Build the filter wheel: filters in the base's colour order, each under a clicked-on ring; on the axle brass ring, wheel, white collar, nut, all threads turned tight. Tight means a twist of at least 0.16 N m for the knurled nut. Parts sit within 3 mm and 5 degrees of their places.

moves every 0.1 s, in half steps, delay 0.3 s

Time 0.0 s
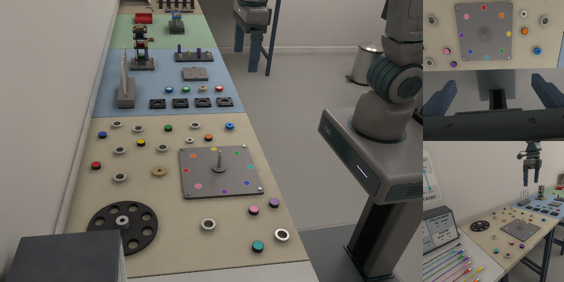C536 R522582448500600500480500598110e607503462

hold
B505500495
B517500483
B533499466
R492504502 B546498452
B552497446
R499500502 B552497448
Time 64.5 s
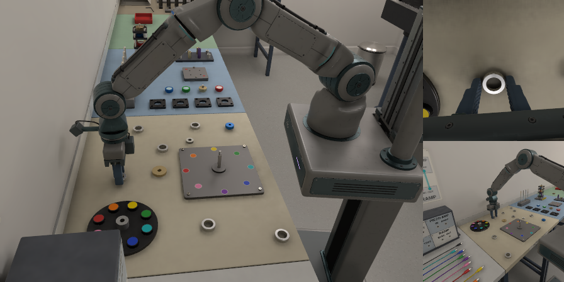C536 R445659426500600500486500599032e513549446

hold
R499482496
R499466486
R497458453
R492460422
R489472402
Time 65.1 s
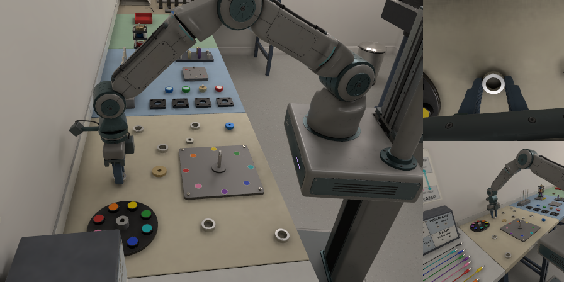C536 R445658426500600500486500599032e514548446

R490484397
R491494399
R491502410
R492510430
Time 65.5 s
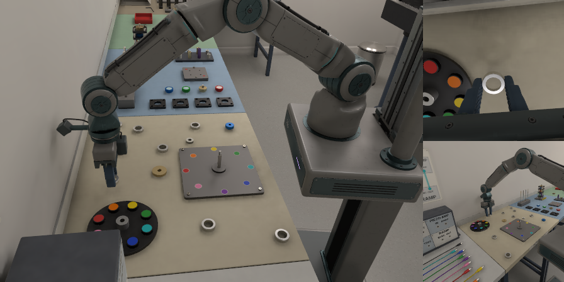C536 R443650408500600500486500599032e515551436

R495514450
R498512474
R498508492
hold
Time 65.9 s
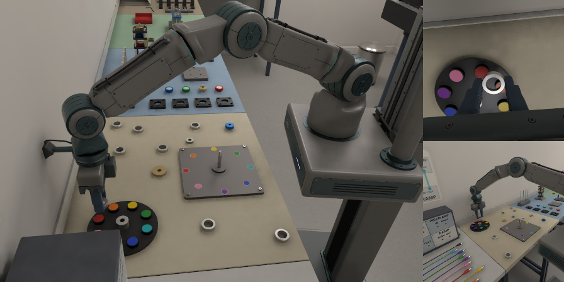C536 R441650392500600500486500599032e514559428

R500500500
hold
hold
R500508500
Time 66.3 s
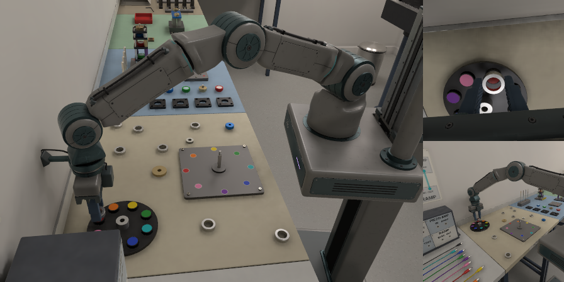C536 R441652388500600500486500599032e514562427

R500516500
R500522500
R500520500
R500514500
R500506500500500500510
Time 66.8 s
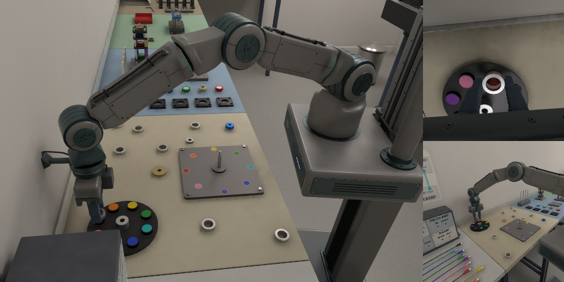C536 R441654388500600500486500599032e514563426

R500500500500500500505
hold
hold
hold
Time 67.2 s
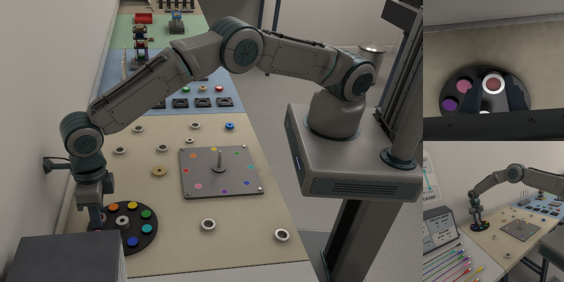C536 R441657388500600500486500599040e513565426

hold
R500486500
R500476500
R500480502
R500494502500500500481
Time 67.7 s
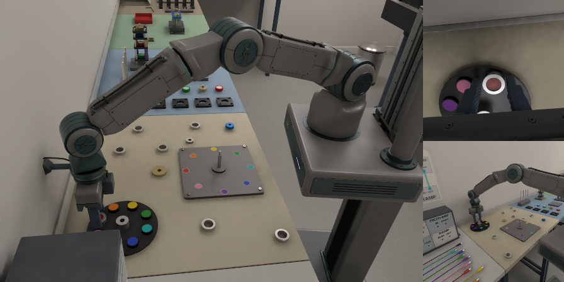C536 R441657388500600500486500599037e513565426

R500502500
R500506500
R502510500
R500514500
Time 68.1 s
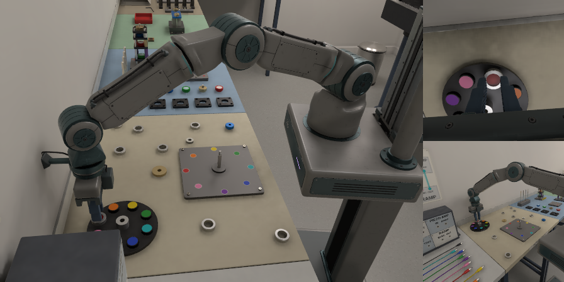C536 R441653388500600500486500599018e514563426

R500510500
hold
hold
R500512500
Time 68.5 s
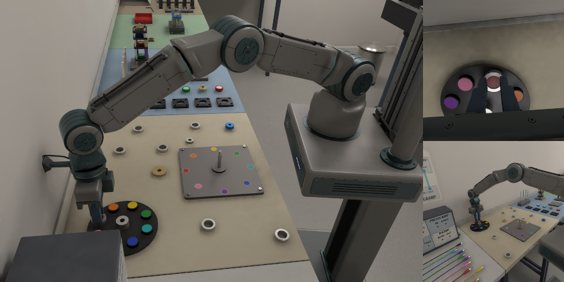C536 R441655388500600500486500599018e513564426

R500522500
R500532500
R500542502
R500542500
hold
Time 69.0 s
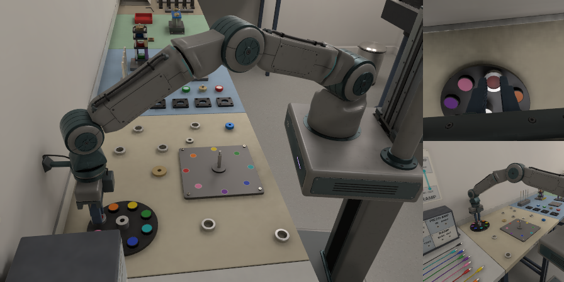C536 R441655388499600500486500599018e513565426

hold
R500522500
R502500500
R515464501
R533430501
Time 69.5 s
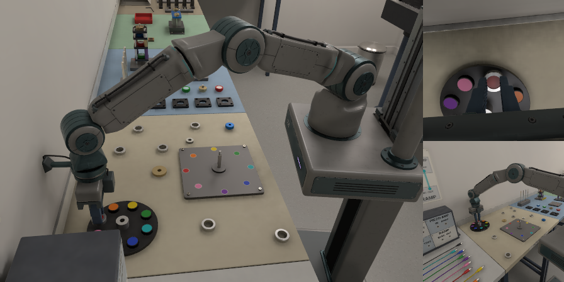C536 R441656388499600500486500599018e513565426

R564428500
R588454500500500500526
R600478499
R605492500
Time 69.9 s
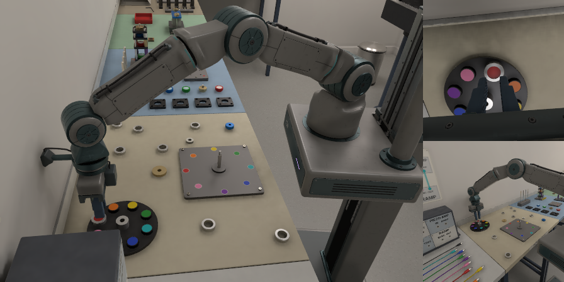C536 R444648388500600500486500599018e516557427

R603504503
R603512501
R603518501
R603522501
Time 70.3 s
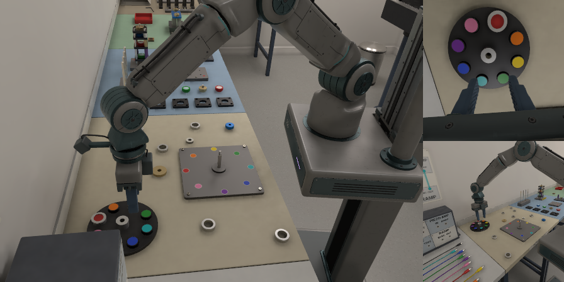C536 R465642388499600500486500599044e529538428

R597528502
R587530502
R568530501
R547526499
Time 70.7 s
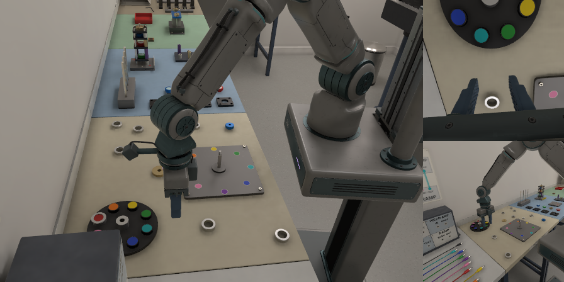C536 R490646388499600500486500599044e542527427

R525518500
R508510500
hold
hold
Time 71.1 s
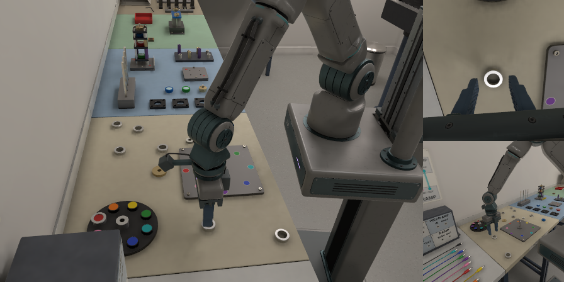C536 R503652388500600500486500599044e545526425

hold
R500514502
R500530502
R500530500
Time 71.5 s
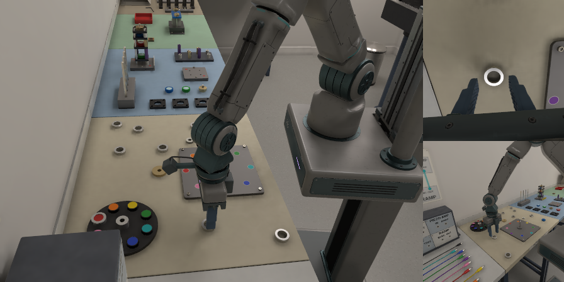C536 R504653388500600500486500599044e545526425

R500522498
hold
R500504502
hold
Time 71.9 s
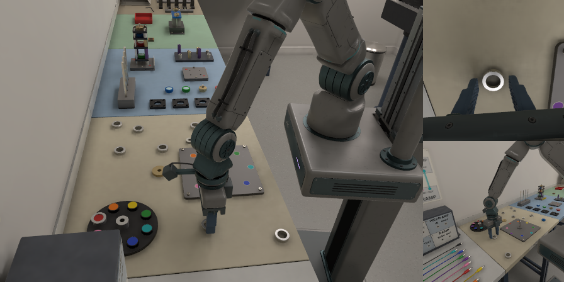C536 R504658388500600500486500599044e543528423

R500500500500500500460
R500498500500500500460
R500498500500500500461
hold
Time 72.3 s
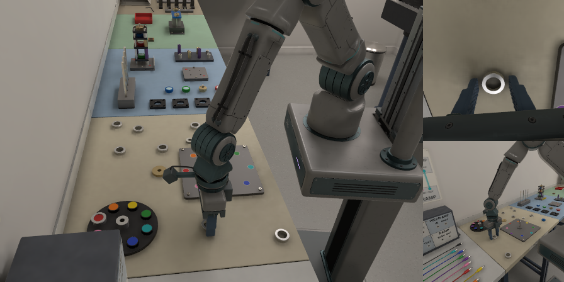C536 R504659388500600500486500599044e542529423

hold
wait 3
R498484500
R488466503
R461458507
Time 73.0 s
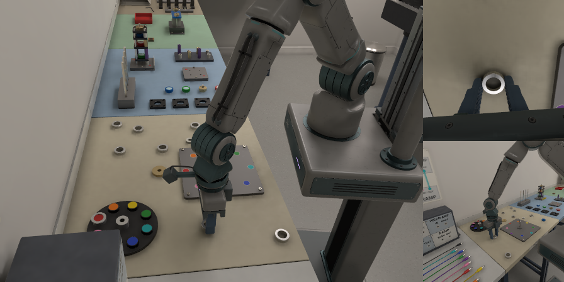C536 R504659388500600500486500599032e542529423

R431458512
R411468515
R405478516
R401488515
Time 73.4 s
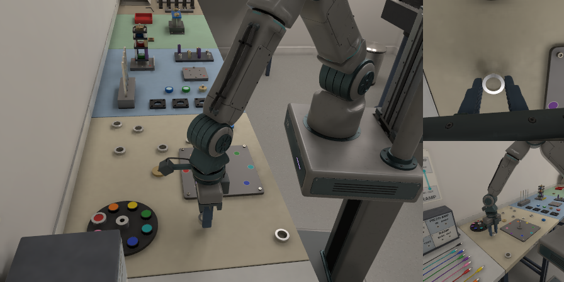C536 R500653388500600500486500599032e543527426

R401494515
R401500515
R401504517
R405508516
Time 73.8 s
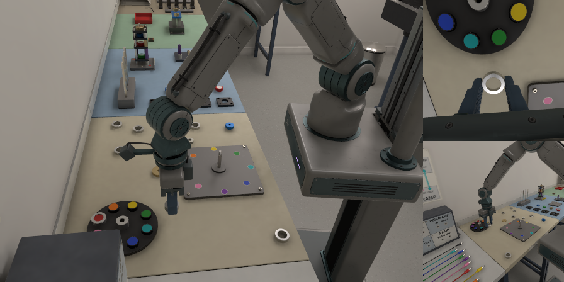C536 R477648392500600500486500599032e532534430

R415510514
R435514511
R455516508
R476512503
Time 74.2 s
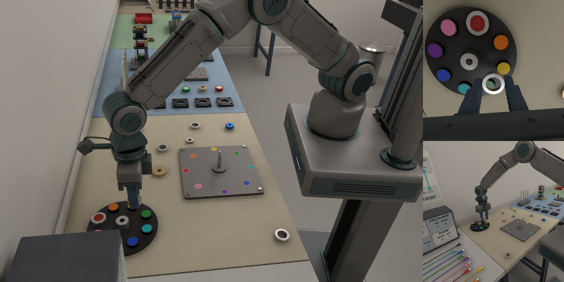C536 R456649396501600500486500599032e521546431

R492508500
hold
R502500500
hold
